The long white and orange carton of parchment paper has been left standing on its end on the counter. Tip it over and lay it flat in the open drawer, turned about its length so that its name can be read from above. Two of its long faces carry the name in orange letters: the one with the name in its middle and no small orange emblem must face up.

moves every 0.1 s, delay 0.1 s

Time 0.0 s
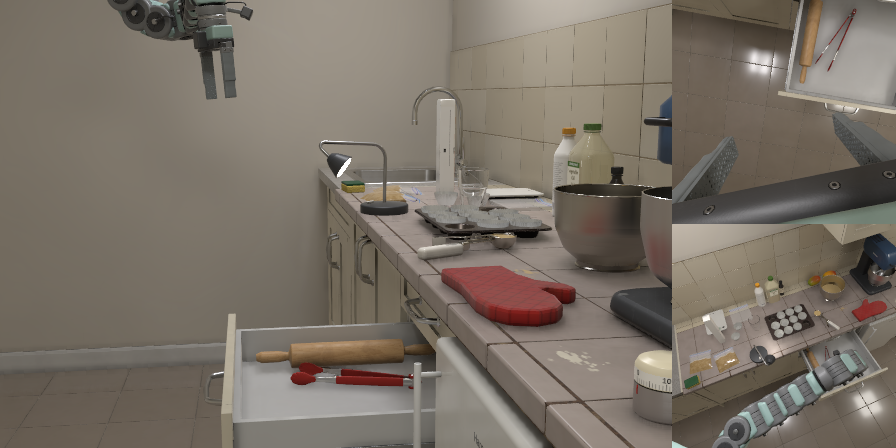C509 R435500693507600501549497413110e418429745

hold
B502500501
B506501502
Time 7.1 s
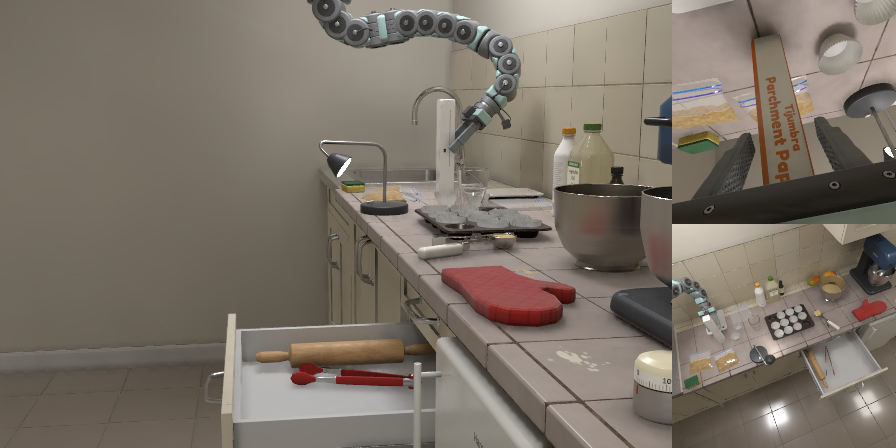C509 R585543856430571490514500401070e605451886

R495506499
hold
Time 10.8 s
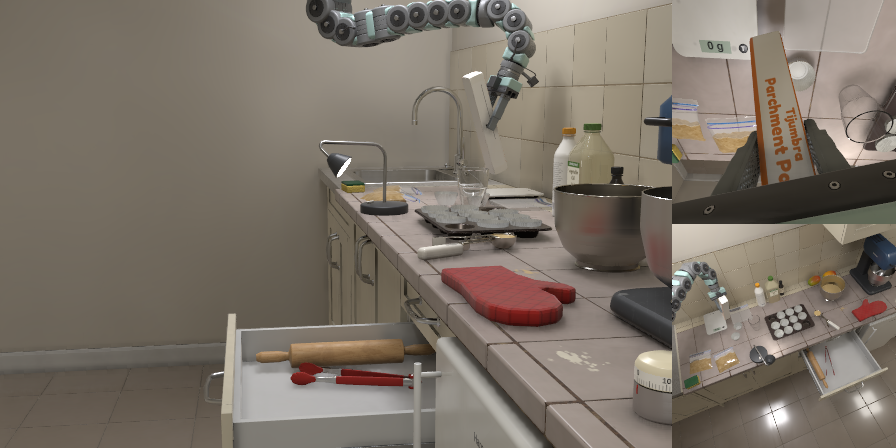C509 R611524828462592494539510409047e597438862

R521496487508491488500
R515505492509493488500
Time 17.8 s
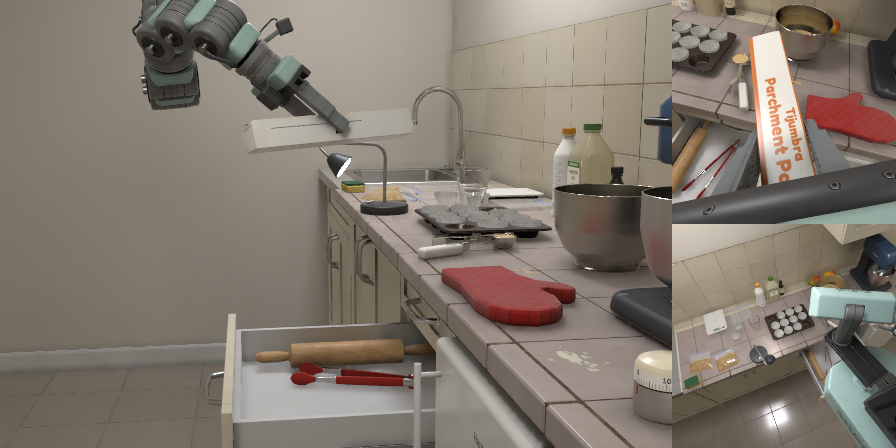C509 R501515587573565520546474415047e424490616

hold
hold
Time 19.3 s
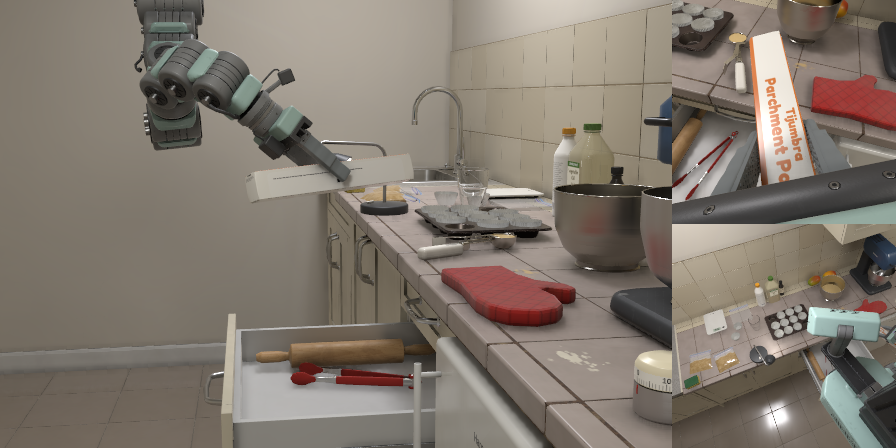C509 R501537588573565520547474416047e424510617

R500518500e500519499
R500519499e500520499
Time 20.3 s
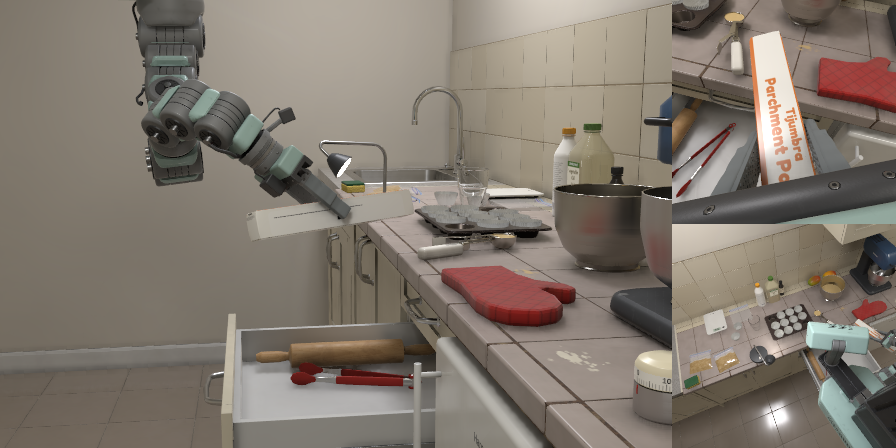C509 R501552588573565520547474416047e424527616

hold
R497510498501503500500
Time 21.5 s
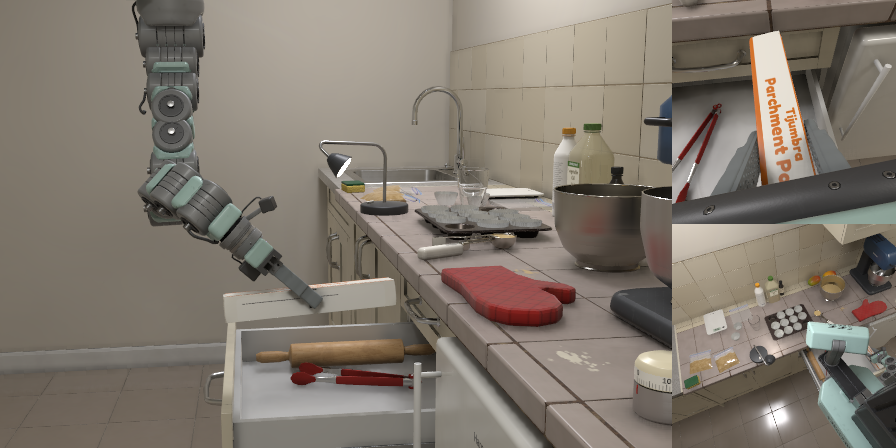C509 R491594592573568504516488402047e417554638

R510535527508503508500
R513535521506502505500
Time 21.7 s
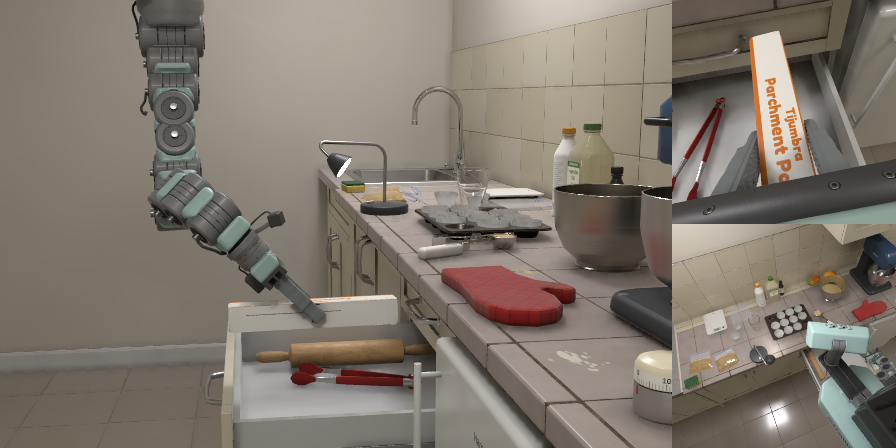C509 R492601598570571506513495401047e419557642

R515537512503501502500
R515540506
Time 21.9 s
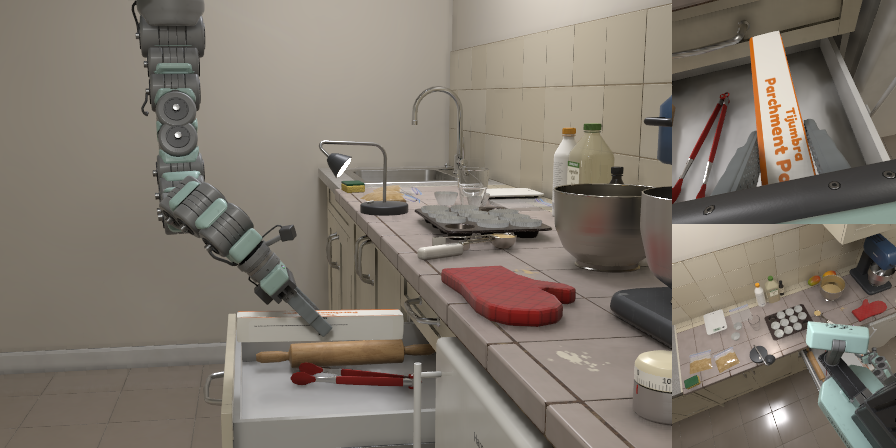C509 R495609601568573508512499401047e422560645

R516541502500500499500
R515541501500500499500
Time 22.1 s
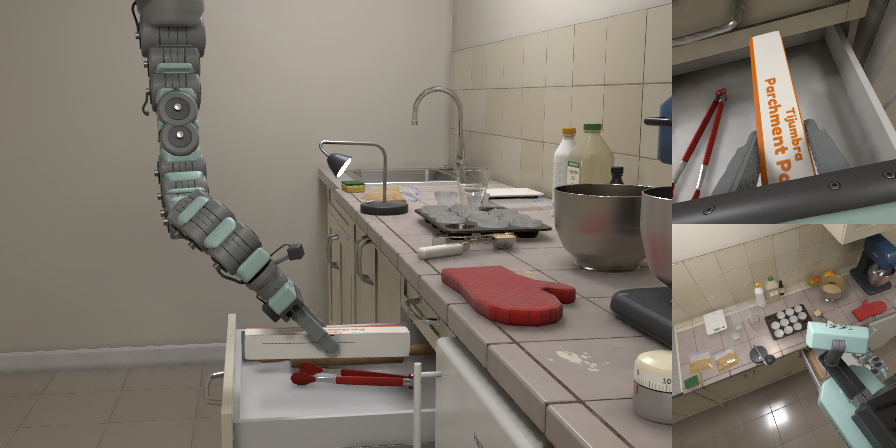C509 R499618603568573508512500401047e424562646

R514540501500501499500
R512538501
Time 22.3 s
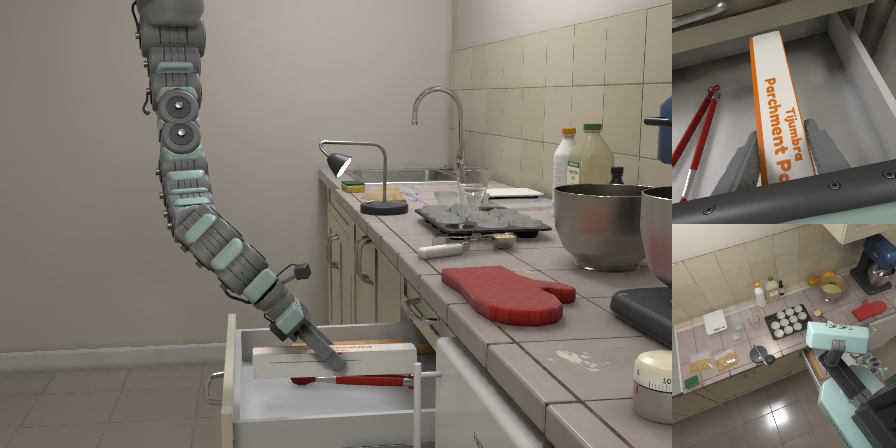C509 R502627603569572509512500401047e426564645

R509536502500500499500
R506532501
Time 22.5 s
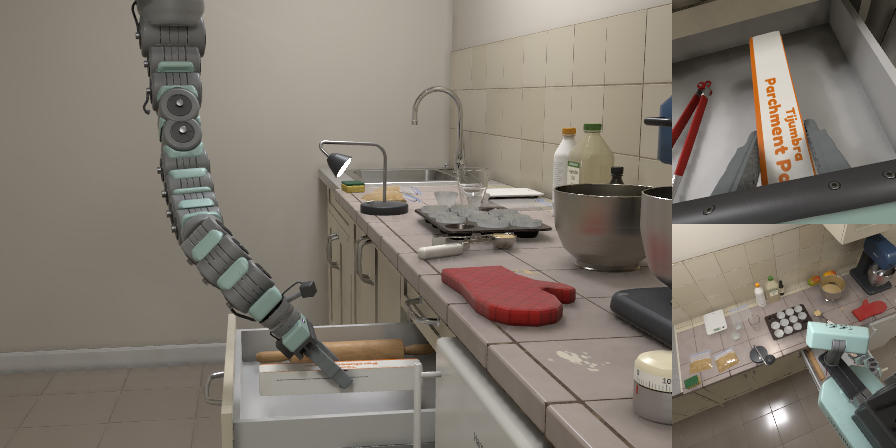C509 R504635604569572509512501401047e429565644

R504528498499500499500
R503524499
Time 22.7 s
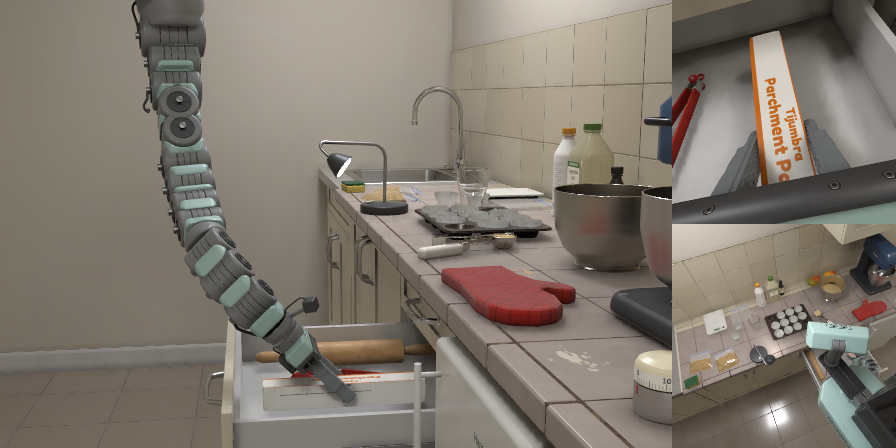C509 R506642603570571509512500401047e430565641

R501518499
R500512500500500500500
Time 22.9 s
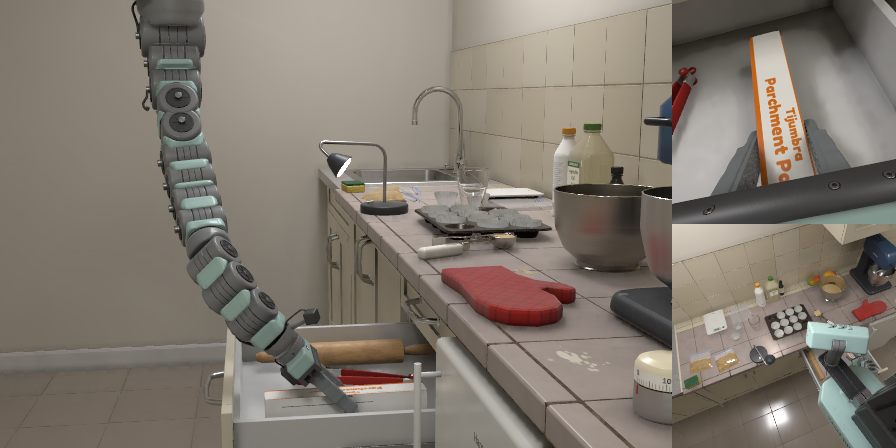C509 R506647603570571509512500401047e431564638

R499508500
hold
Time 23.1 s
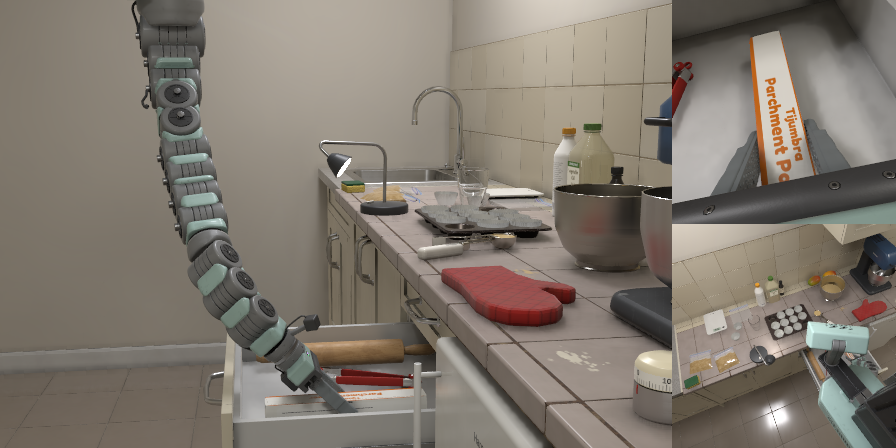C509 R506649604571570508512500401047e432562635

hold
hold
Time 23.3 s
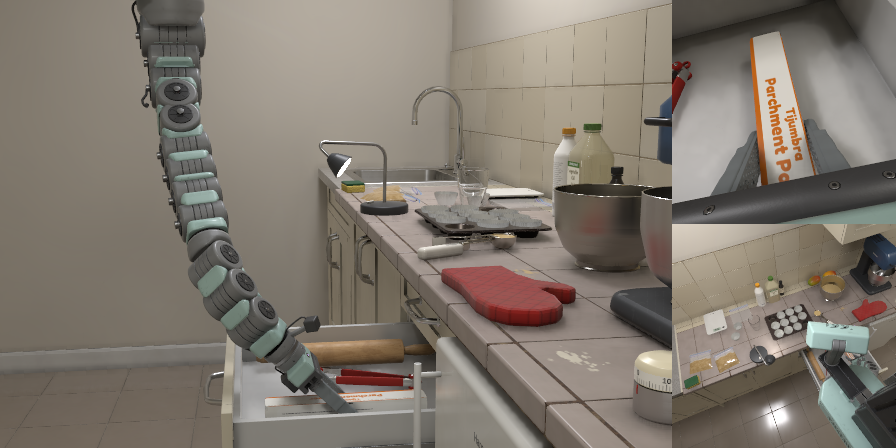C509 R506650603570571509512500401047e433561633

R499502500500500500525
Re500501500
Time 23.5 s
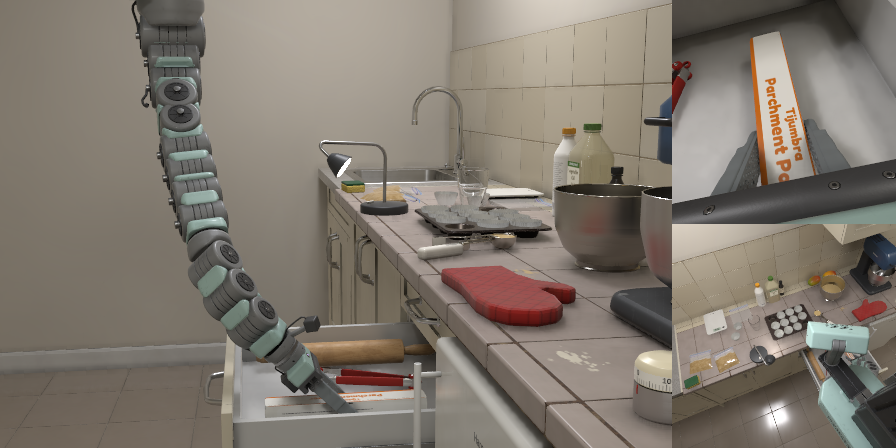C509 R506650603570570509512500401047e433561633

hold
R499501501
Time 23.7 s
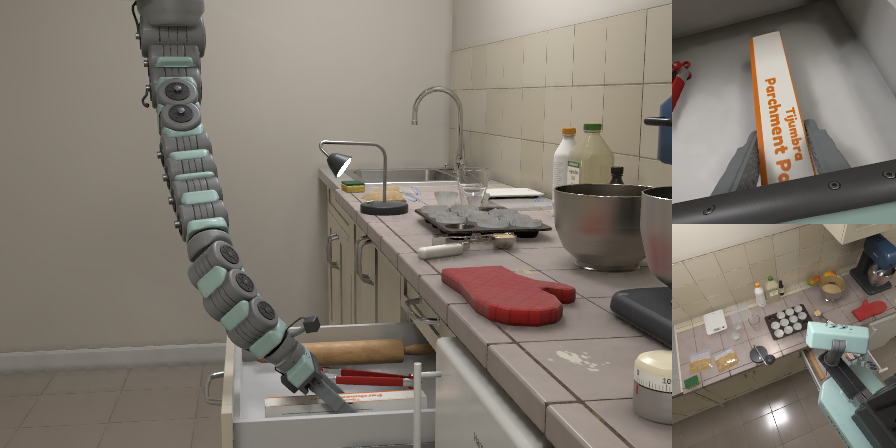C509 R506650603571570509512500401047e433561632

hold
hold
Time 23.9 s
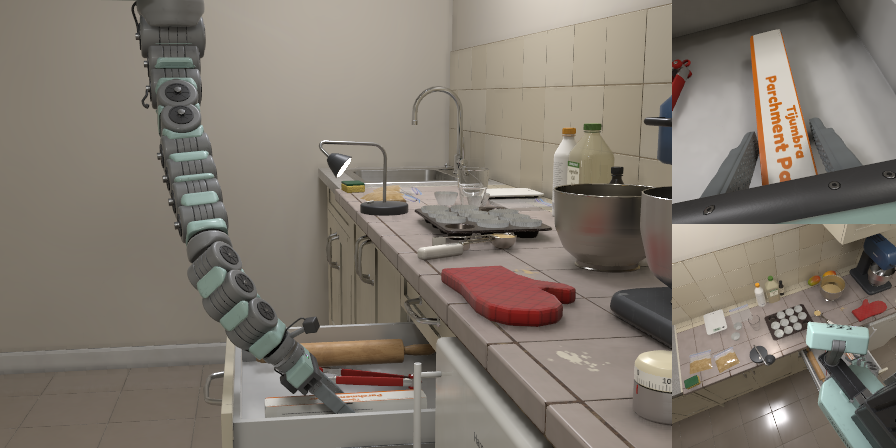C509 R506650603570571509512500401064e433561633

hold
hold
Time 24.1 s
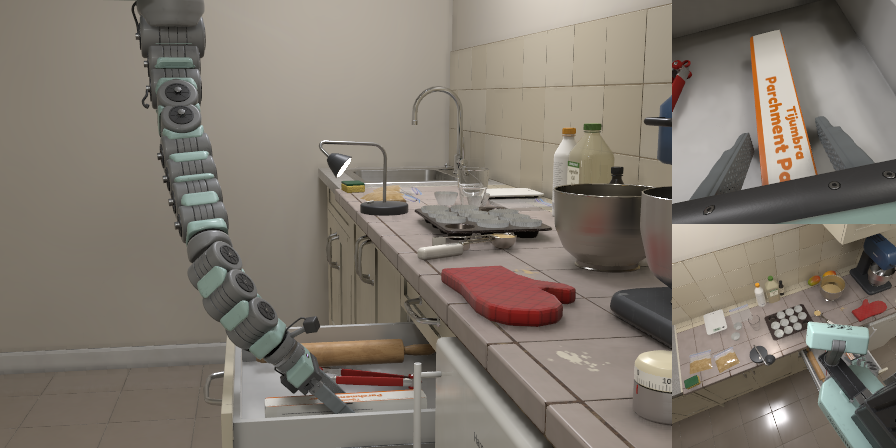C509 R506650603570571509512500401072e433561633

R499497502e496503504
R497490501e491505511
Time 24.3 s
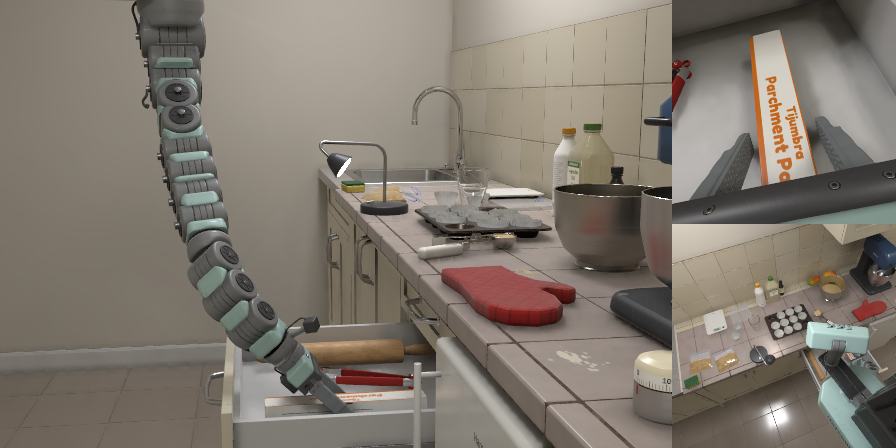C509 R506650604570571509512500401072e433561633

R494482500500500500505e491507519
R492473498e494507524
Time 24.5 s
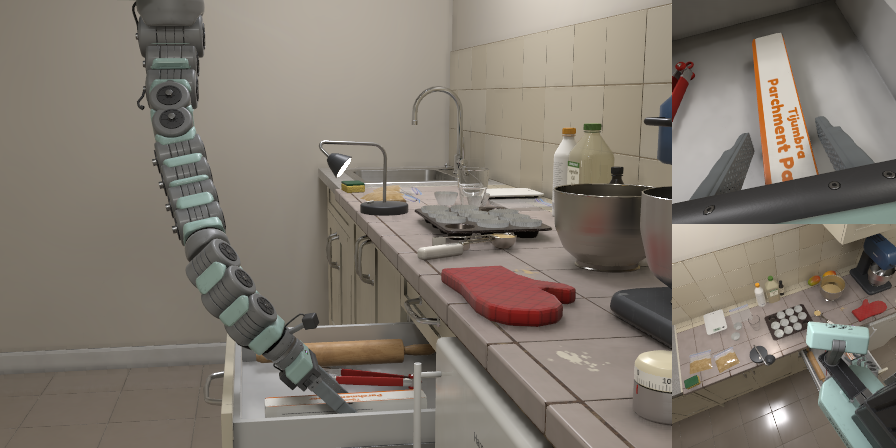C509 R505647604570571509512500401072e431562635

R490469498500500500508e497504522
R485464497e496502518
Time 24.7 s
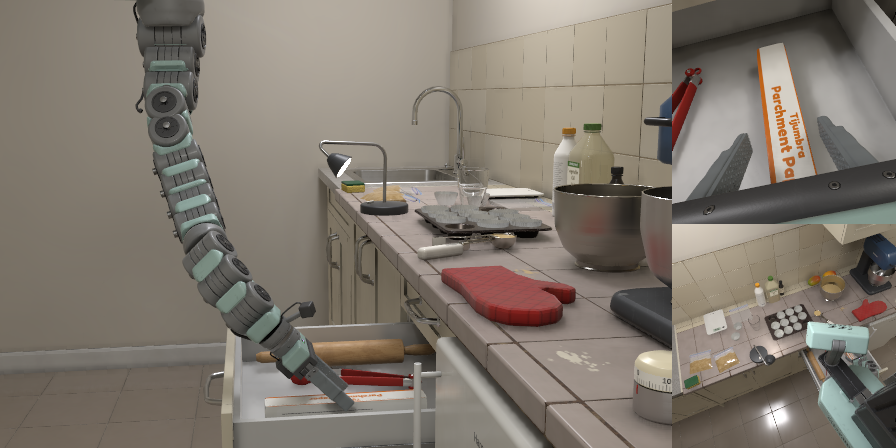C509 R503641603570571508512499401080e430564641

R481460498501500499503e493499514
R477458498
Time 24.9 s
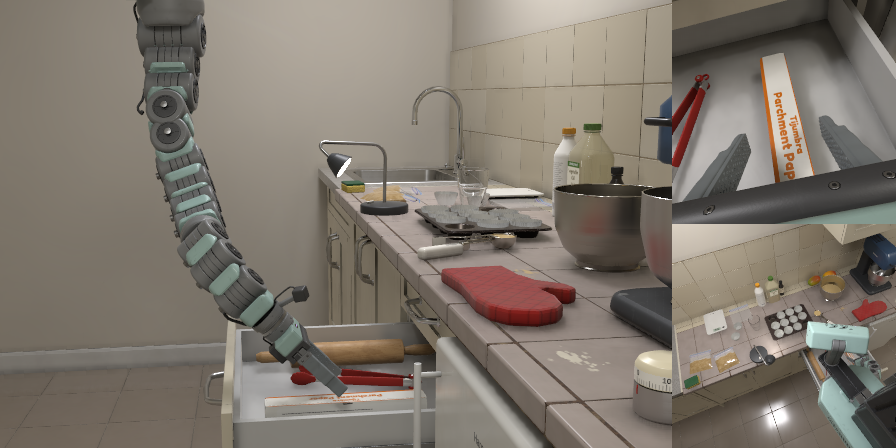C509 R500633602570571508512499401083e429565645

R476457498
R480463498
